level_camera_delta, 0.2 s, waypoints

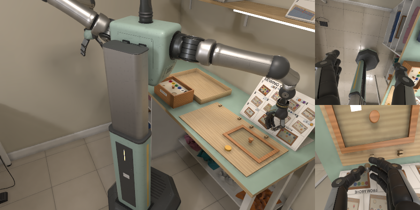R 686 808 982, 1 100 0, -45 0 89, 12, tips 0 -15 145, 23 12 146, 0 15 147, -23 12 146. L -426 547 1451, 0 100 0, 83 -1 55, 126, tips 0 76 145, 23 -74 147, 0 -74 147, -23 -74 147. Base. Camera 917, 1 56 83, 100 -2 0

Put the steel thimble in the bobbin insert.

R468476528500500501488t500503499i500500500m500495499r500500500 L500500501 B500500500
